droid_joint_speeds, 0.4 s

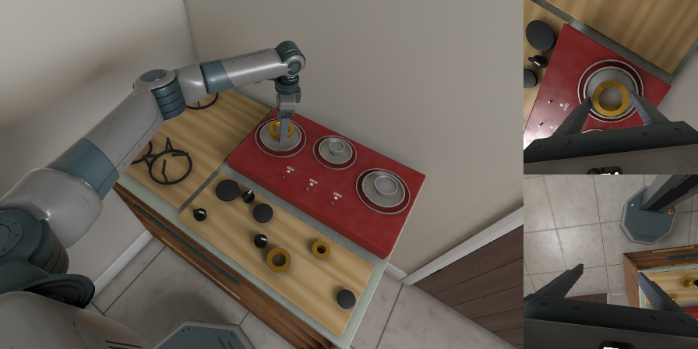R joints 91 75 -67 141 -71 105 -111, 361 -356 296, -1 0 -100, 0 100 0, 128. L joints 76 41 -73 64 77 -93 -16, 734 407 119, -1 1 -100, 61 80 0, 92. Torso joints 712. Base. Camera 256 -64 827, 36 43 -83, 77 -64 0

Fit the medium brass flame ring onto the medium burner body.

[0.00, 0.00, 0.00, 0.00, 0.00, 0.00, 0.00, 0.00, 0.01, 0.18, 0.11, 0.60, 0.08, -0.11, 0.36, 0.28, 0.000, 0.000, 0.000, 0.000]
